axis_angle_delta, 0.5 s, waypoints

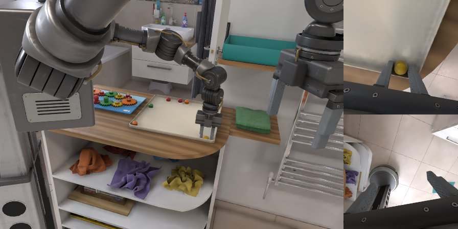R 476 -437 414, 0 0 -100, 0 -100 0, 110. L 603 132 19, 0 0 -100, 87 -50 0, 34. Base. Camera 140 -755 619, 28 85 -45, 96 -28 6

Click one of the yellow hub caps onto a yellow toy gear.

right position: 0.0 0.0 0.0
left position: 0.1 0.0 0.5; gripper: 1.2
base: 0.0 0.0 0.0
